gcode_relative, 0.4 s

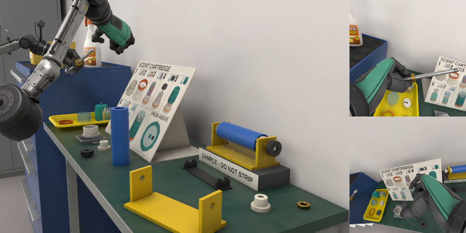R 527 -293 328, 15 80 -58, 92 -33 -22, 24, tips 16 19 107, 16 74 108, 6 43 74, -10 40 66, -22 39 59. L 629 145 243, 23 -78 -59, -97 -22 -8, 0, tips 15 -39 124, 21 -52 125, 4 -52 124, -12 -47 121, -28 -57 109. Base. Camera -20 -1241 342, 63 75 -20, 77 -64 0

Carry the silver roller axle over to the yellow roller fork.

T1 G91 G1 X-28.6 Y-71.2 Z-48.3 A1.5 B-7.4 C-4.0 S24.4
